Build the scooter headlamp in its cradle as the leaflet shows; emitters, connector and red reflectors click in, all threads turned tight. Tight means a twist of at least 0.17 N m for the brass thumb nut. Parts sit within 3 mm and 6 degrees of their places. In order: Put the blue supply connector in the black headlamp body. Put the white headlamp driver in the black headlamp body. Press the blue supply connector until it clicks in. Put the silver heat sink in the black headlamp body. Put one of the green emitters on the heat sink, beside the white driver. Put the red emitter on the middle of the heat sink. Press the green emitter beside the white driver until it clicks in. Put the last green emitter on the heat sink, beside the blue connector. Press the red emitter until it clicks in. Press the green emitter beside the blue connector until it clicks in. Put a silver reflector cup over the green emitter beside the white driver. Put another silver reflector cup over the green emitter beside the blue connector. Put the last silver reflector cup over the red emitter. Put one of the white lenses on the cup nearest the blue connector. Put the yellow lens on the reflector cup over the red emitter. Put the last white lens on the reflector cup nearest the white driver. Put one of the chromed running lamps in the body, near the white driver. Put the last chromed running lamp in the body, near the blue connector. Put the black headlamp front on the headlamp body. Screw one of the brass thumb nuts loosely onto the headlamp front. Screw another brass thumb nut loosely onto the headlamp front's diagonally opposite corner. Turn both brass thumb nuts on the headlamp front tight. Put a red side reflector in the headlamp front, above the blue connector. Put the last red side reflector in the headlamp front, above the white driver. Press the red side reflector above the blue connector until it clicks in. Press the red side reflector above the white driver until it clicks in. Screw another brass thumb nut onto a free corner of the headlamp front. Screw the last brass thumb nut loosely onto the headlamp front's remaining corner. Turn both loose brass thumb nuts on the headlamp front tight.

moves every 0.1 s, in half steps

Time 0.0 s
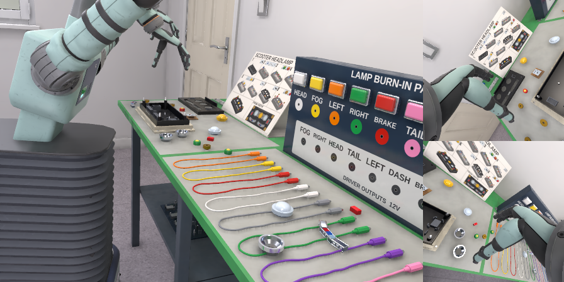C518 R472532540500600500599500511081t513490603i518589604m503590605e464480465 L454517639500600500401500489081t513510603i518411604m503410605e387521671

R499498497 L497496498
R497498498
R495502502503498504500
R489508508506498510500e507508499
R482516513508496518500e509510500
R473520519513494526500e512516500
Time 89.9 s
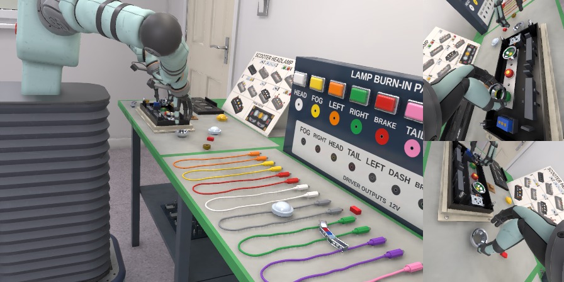C518 R483576548500600500537500593055t513505605i518573605m503573605e475505457 L458575610500600500408500540038t512486604i518436605m503434605e394507675

R498544499 L498516499
R500540500 L500520500
R500524500 L500518500
R497516501 L498514499
R497512501 L497510498
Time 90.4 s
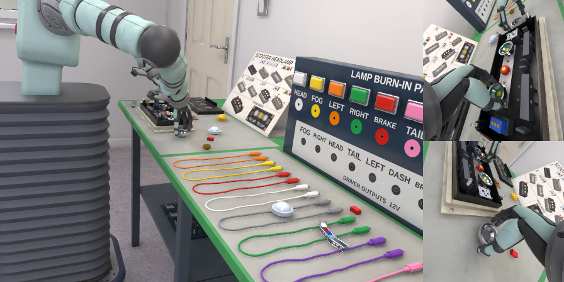C518 R483586548500600500537500593059t513503605i518576605m503575605e474511458 L459580610500600500408500540038t512486604i518436605m503434605e394511674

R498504499
L498500499
Lt503482496m501507498
hold
Rt500501500i500498500m500497500 Lt502487498i499509499m501505499
Rt500507500i500492500m500492500 Lt500495500i500503500m500502500
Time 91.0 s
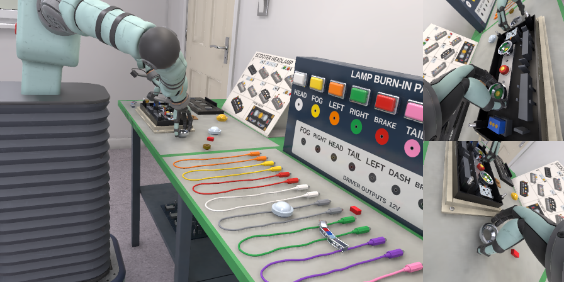C518 R483586548500600500537500593059t513503605i518575605m503575605e474512458 L459581610500600500408500540038t513486604i518436605m504434605e394512674

Rt500510500i500489500m500488500 Lt499500500i500499500m499499500
Rt500510500i500489500m500490500 Lt499501500i500499500m499498500
Rt500508500i500495500m500495500 Lt499501500i500498500m500498500
Rt500499500i500499500m500499500 Lt499502500i500498500m500497500
Rt500506499i500496499m500498499 Lt500506500i500494500m500495500
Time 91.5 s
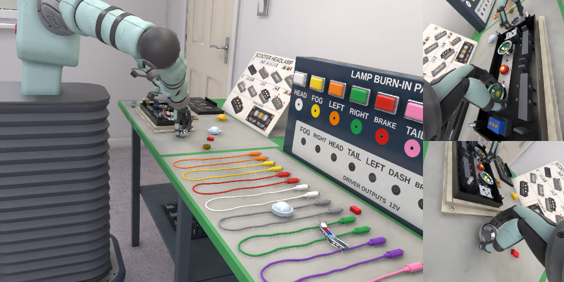C518 R483586548500600500537500593041t513511605i518565606m503565606e474512458 L458581610500600500408500540043t512488605i518434606m503432605e394512674

Rt501513498i499492499m500496499 Lt500507500i500493500m500494500
Rt501518497i499490498m500494498 Li500495500m500496500
hold
R498494499i500489498m500492498 L498494499t500501500
R498476499t500512498i500491499m500494499 L497476501
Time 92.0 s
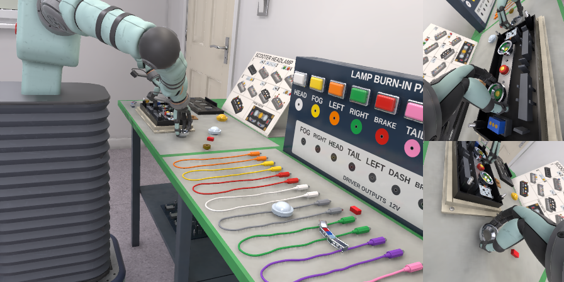C518 R483586548500600500537500593039t513512605i518564605m503564605e474512458 L458581610500600500408500540055t512495605i518427606m503427605e394512674

R498460499 L500458500
R497470501t500513498m501494499 L510458499500498500500
R497488501 L525468500500496500500
L559484501500492500500
R500492500 L590496500500488500500
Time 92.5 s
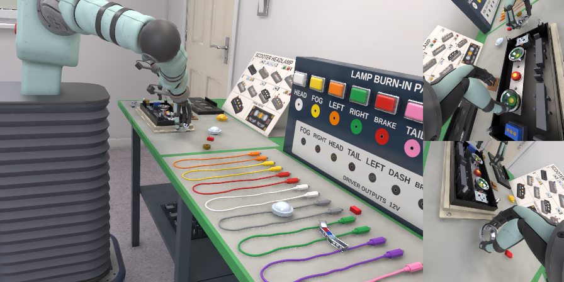C518 R483581548500600500537500593039t513512604i518563605m503564605e475508458 L465573610500600500407500537055t512495605i518427606m503427605e399507673

R496458507 L607504498500486500500e574506459
R490428517 L613508499501484498500e576508451
R485436531 L615508500501484498500
R480460544 L615508500501484498500
R470482570499500502500e531514568 L615508500501484498500
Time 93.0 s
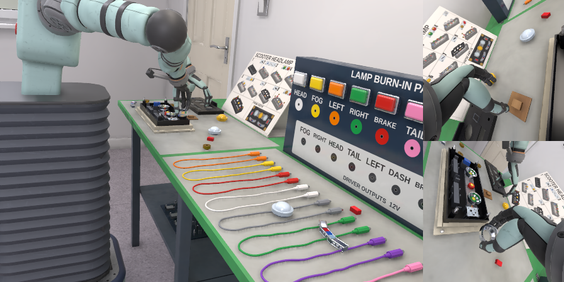C518 R481569553500600500537500593039t513512604i518563605m504564605e478503462 L493575609499600500403499525055t512495605i518427606m503427605e418509659

R461494595e535530597 L610510500502484497500
R456498608e530538615 L593508502500486496500
R453498613t501516498e520536621 L568504501499490497500
R450500614t501517497i499490498m500493499e509532624 L534500501
R451502608t501519497i499489498 L507496499
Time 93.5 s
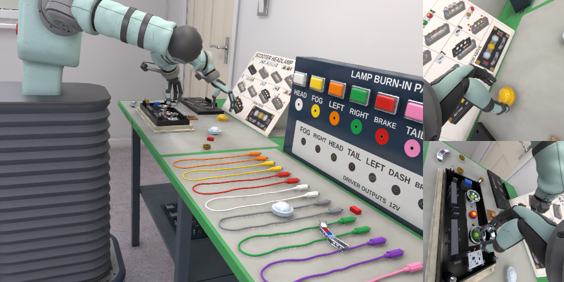C518 R470569583499600499537501593039t513512605i518563605m503564605e485512492 L518578609499600499401499513055t512495605i518427606m503427605e431512642

R462512580
R477520549
R489524524
R495520509t501516497i500490498
R497512501t500513498i500492498m500494498
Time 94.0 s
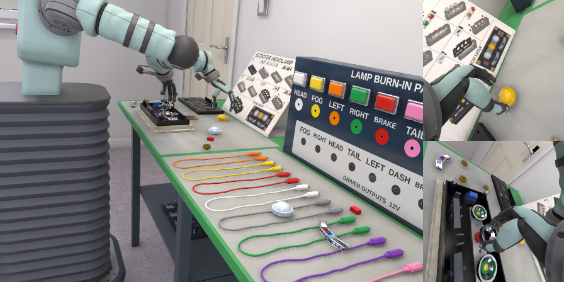C518 R464574596499600499537501593039t513512605i518563605m503564606e483518506 L518578609500600500401500513055t512495605i518427606m503427605e431512642

hold
Ri500492499
Rm501495499
R498498499
R500506500
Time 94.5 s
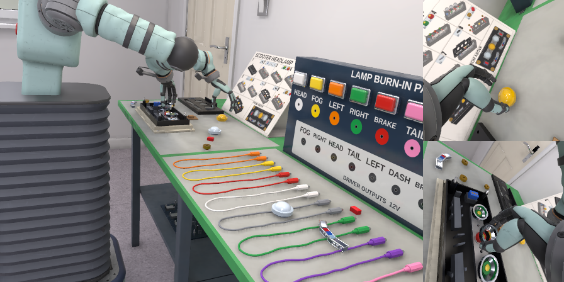C518 R464575596500600500537500593039t512512604i518563605m503564605e483519506 L518578609500600500401500513055t512495605i518427606m503427605e431512642

R501512503
R499516502
R498518499
R498516499
R498510499
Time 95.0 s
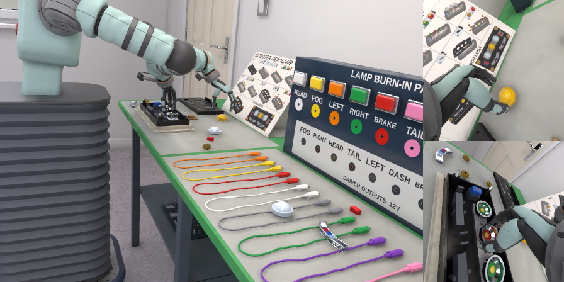C518 R465580597500600500537500593039t512512604i518563605m504564605e481522507 L518578609500600500401500513055t512495605i518427606m503427605e431512642

R498504499
hold
hold
Rt501510499i499494499m500496499
Rt500503500i500498500m500498500
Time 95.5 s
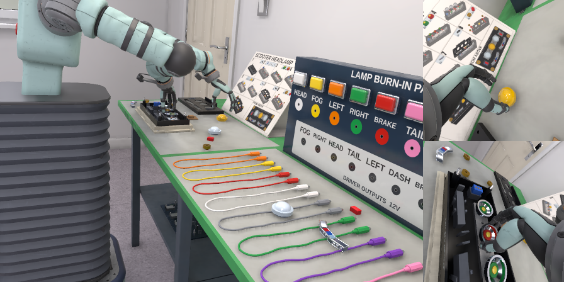C518 R464581597500600500537500593039t512512604i518563605m504564605e481522506 L518578609500600500401500513055t512495605i518427606m503427605e431512642

Rt500499500i500501500m500501500
Rt500499500i500501500m500502500
Rt500499500i500502500m500502500
Rt500498500i500503500m500503500
Rt500495500i500507500m500506500
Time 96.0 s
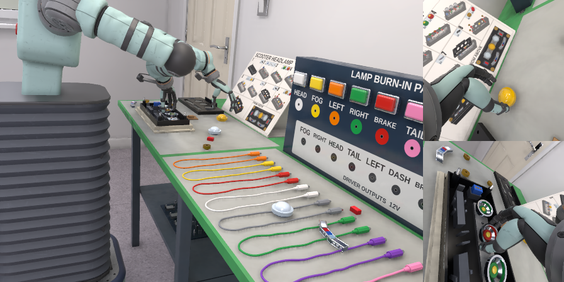C518 R465581597500600500537500593044t512509605i518566606m503566606e481522506 L518578609500600500401500513055t512495605i518427606m503427605e431512642

Rt500494500i500508500m500507500
Rt500497500
Ri499503500
R498494499
R498476499
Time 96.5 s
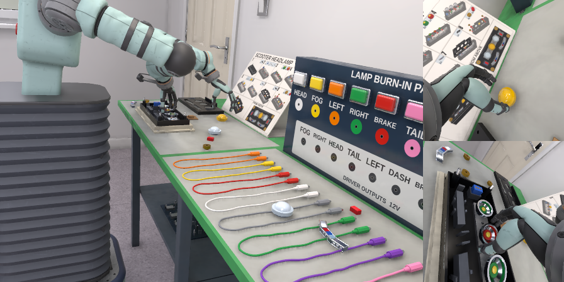C518 R465581597500600500537500593056t512505605i518573606m503573606e481522506 L518578609500600500401500513055t512495605i518427606m503427605e431512642

R499456497
R502454492500502500500
R506460481500506500500
R520466456500516500500e512474463
R535474430500526500500e512476438
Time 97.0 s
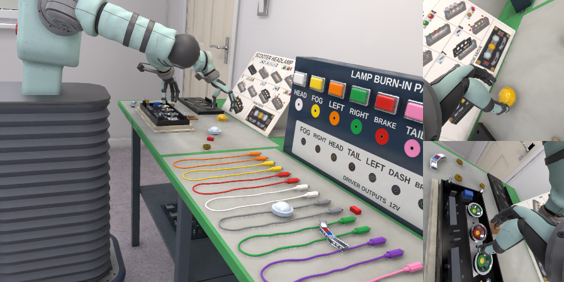C518 R467570592500600500543500590056t512505605i518574606m503573606e484516502 L518578609500600500401500513055t512495605i518427606m503427605e431512642

R545488408498532499500e505484418
R550500395498536499500e498490405
R552504391500538500500
R553504392500538500500
R553504392498538499500
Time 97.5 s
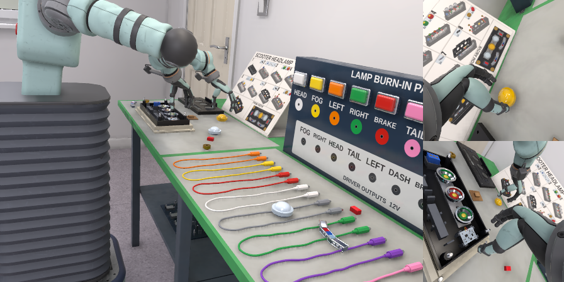C518 R480570564500600501570500571056t512505605i518574606m503573606e482512476 L518578609500600500401500513055t512495605i518427606m503427605e431512642

R551506393497538501500
R552504394497538501500e471470420
R552504394498538499500e469464425
R552504394498538499500
R552504394498538499500
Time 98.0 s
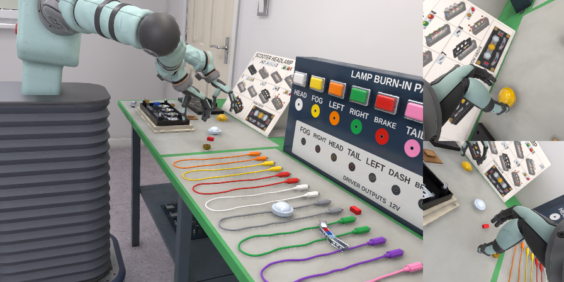C518 R493572538499600500589500545056t512505605i518574606m503573606e473504454 L518578609500600500401500513055t512495605i518427606m503427605e431512642

R552504394498538499500
R552502394500538500500
R551502396500538500500
R551502396498538499500
R551502396498538499500
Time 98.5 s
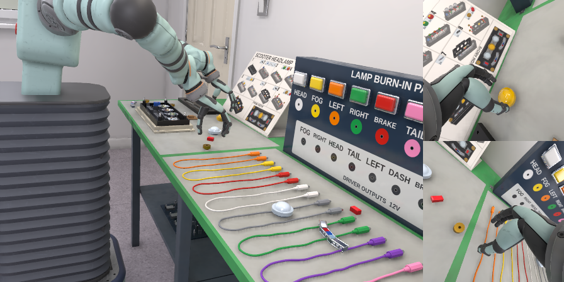C518 R509573505499600501600501507056t512505605i518574606m503573606e462495441 L518578609500600500401500513055t512495605i518427606m503427605e431512642

R550502395498538499500e480474482
R551502393498538499500e487478490
R552502394498538499500
R551502396498538499500
R551502396498538499500
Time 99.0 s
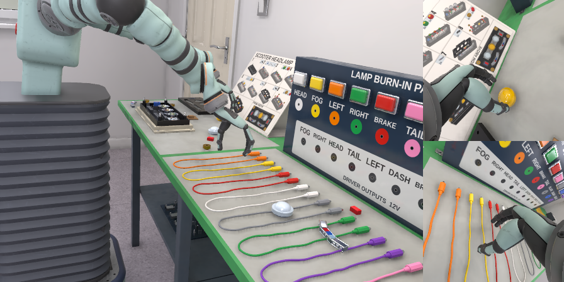C518 R522575478499600501597501474056t512505605i518574606m503573606e458490437 L518578609500600500401500513055t512495605i518427606m503427605e431512642

R551502396498538499500
R551502396498538499500
R551502396498536499500
R550502398498536499500
R551502396498538499500
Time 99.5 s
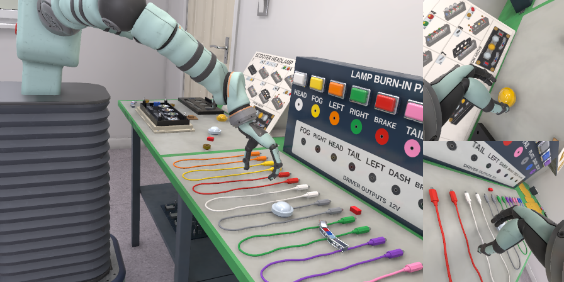C518 R537576448499600500582501442056t512505605i518574606m503573606e459493438 L518578609500600500401500513055t512495605i518427606m503427605e431512642

R549504399498538499500
R541502418498530499500
R530500441498522499500
R514498471498512499500
R501498494
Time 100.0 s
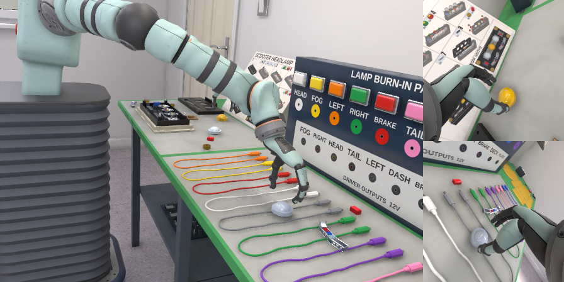C518 R548578425499600501562501421056t512505605i518574606m503573606e465501444 L518578609500600500401500513055t512495605i518427606m503427605e431512642

hold
hold
hold
hold
hold
R498494503e508500507
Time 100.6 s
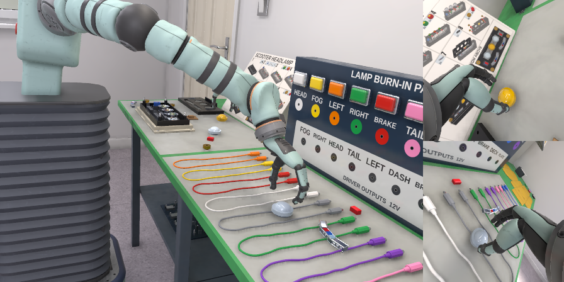C518 R548578425499600500562500421056t512505605i518574606m503573606e465501444 L518578609500600500401500513055t512495605i518427606m503427605e431512642

Re508500507
hold
hold
R496520503t500498500i500502500m500503500 L497520501501498498500
R496540503501500498500 L499542502
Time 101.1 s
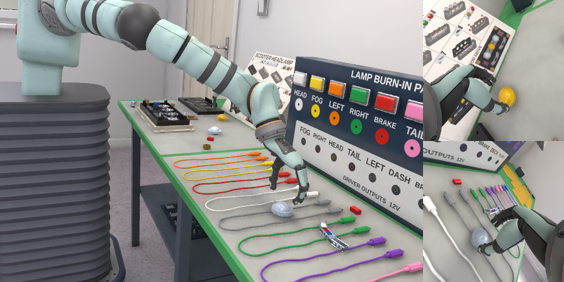C518 R548578426500600500562500421056t512505605i518574606m503573606e466502445 L518578609500600500401500513055t512495605i518427606m503427605e431513641

R497538501 L499540502500498500500
R497524501 L497524501
R496514503 L496514503
R496508500 L497510501
hold
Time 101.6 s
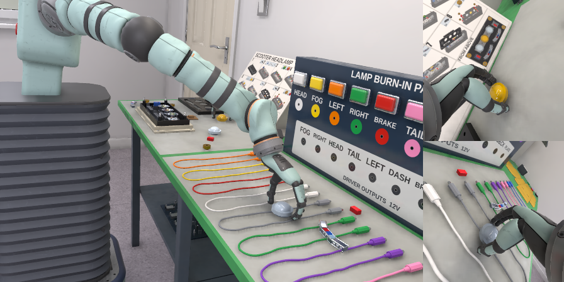C518 R548587426500600500562500422060t512503605i518575606m503576606e467507447 L519588609500600500401500512055t512495605i518427606m503427605e431518638

R497498501 L496498500
hold
hold
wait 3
R495494502 L495496502
hold
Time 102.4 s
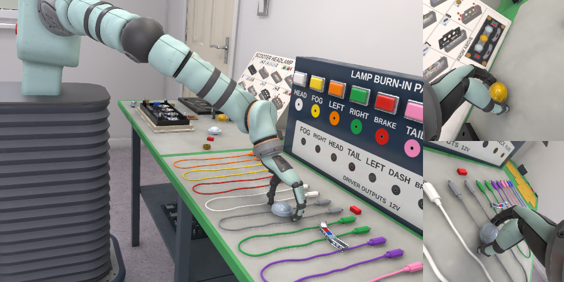C518 R548588426500600500562500421060t512503605i518575606m503576606e467508447 L519588609500600500401500512055t512495605i518427606m503427605e431518638

hold
L497496501
R497496501
Rt500505500i500496500m500495500 Lt501496500i500504500m500506500
Rt500510500i500490500m500489500 Lt501490500i500510500m500511500
Rt500511500i500490500m500488500 Lt500489500i500510500
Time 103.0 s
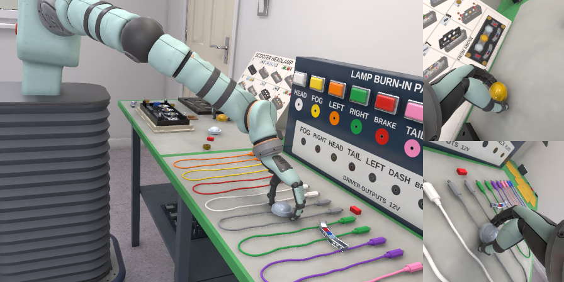C518 R548588426500600500562500421052t512507605i518572606m503572606e467508447 L519588609500600500401500512048t513492605i518431606m503431605e431518638

Rt500510500i500490500m500495500 Lt500498500i500501500m500501500
Rt500503500i500495500m500495500 Lt500492499i500503499m500501499
Ri500498499m500498499 Lt501485498i499507499m500504499
Rt501509499i500494499m500495499 Lt501483497i499511498m500506499
Rt501517497i500490498m500495498 Lt501483497i499513498m500509499
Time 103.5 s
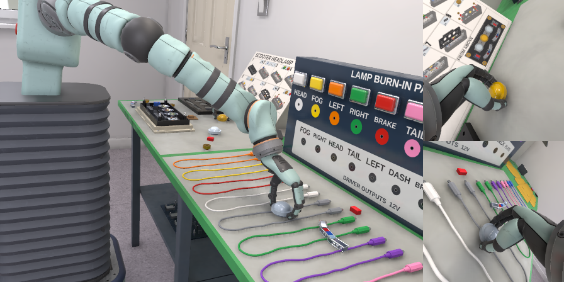C518 R548588426500600500562500421041t513512605i518565605m503565605e467508447 L519588609500600500401500512039t513486605i518435605m503434605e431518638

R497484501t501518496m500494498 L496484500t501486497i500511498
R496462503t501519496i499488498m500492498 L496464500t500488498i500509499m501507499
R491452511 L494456503
R485456523500496500500i499487498 L490464506500502500500
R472466551500490500500 L484474512500504500500
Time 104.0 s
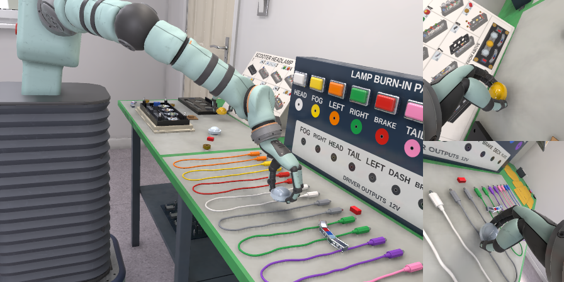C518 R546579429500600500564500423039t513513604i518564605m503565605e465501443 L518580610500600500401500513039t513487605i518436605m504435606e430514642

R455474585500484500500 L478478520500506500500
R445482607500478500500 L465482526500508500500
R441486614500476500500e490470490 L453486535500510500500e468484549
R439488613502478501500 L446490543500514500500t501486498e461484554
R439490613501478503500 L444492547500514500500t501484497i499509498e457488552
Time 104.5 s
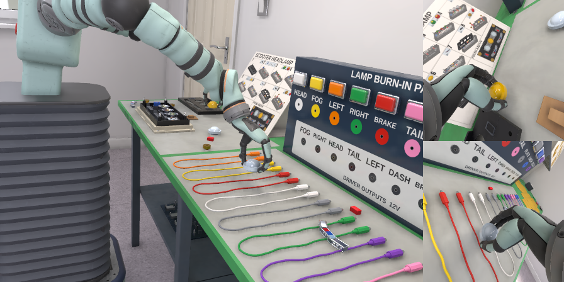C518 R533576455501600500576499435039t513513604i518564605m503564605e460492439 L508577618501600501402500521039t513487605i518436605m504435606e422510655

R441492614501478503500 L442492546499514502500t501482497i499510498m500507498
R442490612502476501500 L443490544499514502500t501481496i499511498
R442490612502476501500 L443492544500516500500
R441490614502478501500 L444492547500514500500
R443490615500478500500 L444492547499514502500
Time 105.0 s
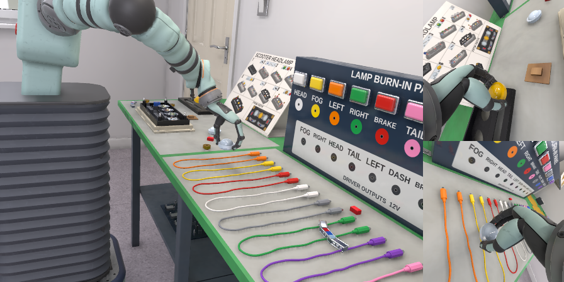C518 R517574489501600500589499455039t513513604i518564605m503564605e463494441 L492575632501600501406500535039t513487604i518436605m503435605e409507668

R442492612500478500500e536526538 L445492545499514502500
R442492612501476503500 L445492545500514500500
R442490612501476503500 L442492546500514500500
R442490612500478500500 L443492544499514502500
R443490610500478500500 L446492543499516502500
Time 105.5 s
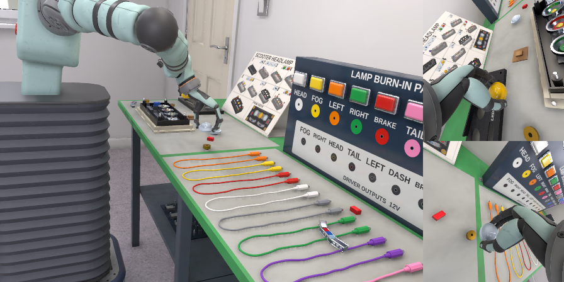C518 R502572520500600500597499475039t513513604i518564605m503564605e473502454 L478574645500600500412500548039t513487604i518436605m503435605e394504676

R443490610500478500500 L451492539500514500500
R441490609502478501500e537532589 L459494532500510500500
R441490609502478501500e533526596 L475494520500506500500t501487498i500507499m500506498
R443490610500478500500 L489496508
R443490610500476500500
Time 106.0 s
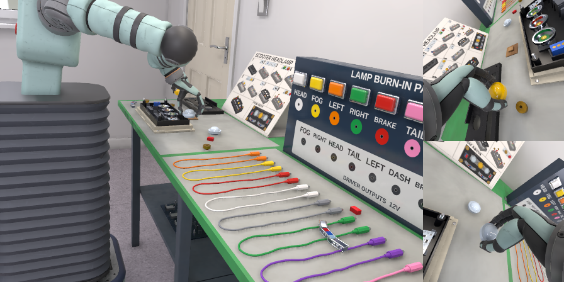C518 R487570551501600499600499496039t513513604i518564605m503564605e483511479 L471573651501600500416501554039t513487604i518436605m503435605e385503679

R444490608502476501500 Lm500506499
R442490607502478501500
R442490607502478501500
R442490607502478501500
R442490607503478499500
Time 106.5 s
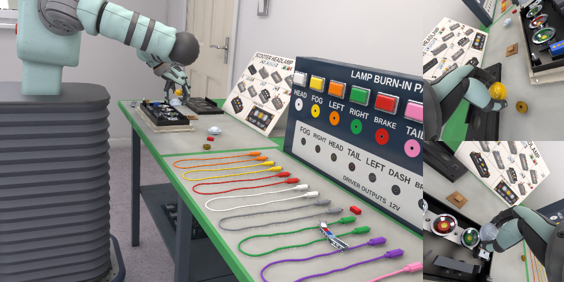C518 R472568582500600499598500518039t513513604i518564605m503564605e483516509 L471573651501600500416500554039t513487604i518436605m503435605e385503679

R444490608503476499500
R444490608502476501500t500518497m501492499
R448498597502480501500
R457512581503484499500
R471520557503488499500
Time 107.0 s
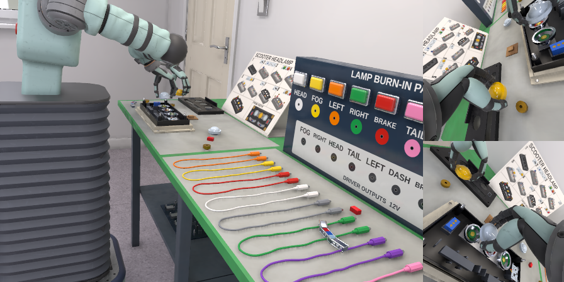C518 R459570609500600499594500535039t512512604i518564605m503564606e473518534 L471573651501600500416501554039t513487604i518436605m503435605e385503679

R485520526502492501500
R497514505
hold
hold
hold
hold
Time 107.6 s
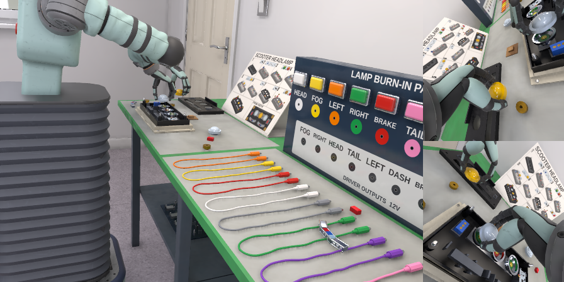C518 R458572611500600500593500538039t512512604i518564605m503564606e471520536 L471573651501600500416501554039t513487604i518436605m503435605e385503679

hold
hold
R501498494 L500496496
Lt499487498
R500498496 L500498496
hold
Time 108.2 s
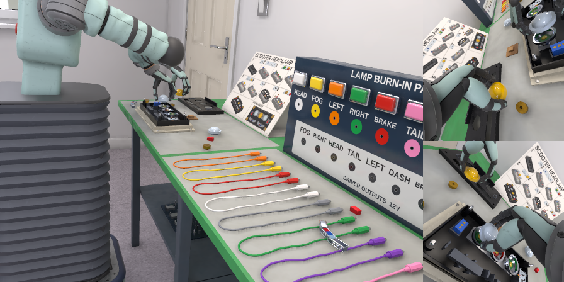C518 R459573611500600500593500538039t512512604i518564605m503564606e471520535 L471573651501600500416500554039t512487604i518436605m503435605e386503679

L497496496
hold
R500506500
R502520501
R500524500
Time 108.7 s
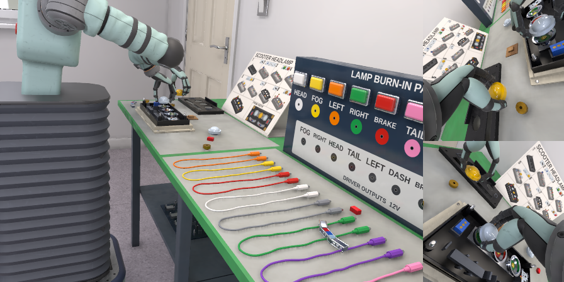C518 R459575611500600500593500538039t512512604i518564605m503564606e470522536 L471573651501600500416500554039t512487604i518436605m503435605e385503679

R498516499
R499510497
R499506497t502519497i499489498 Lt502487498
R499502497
hold
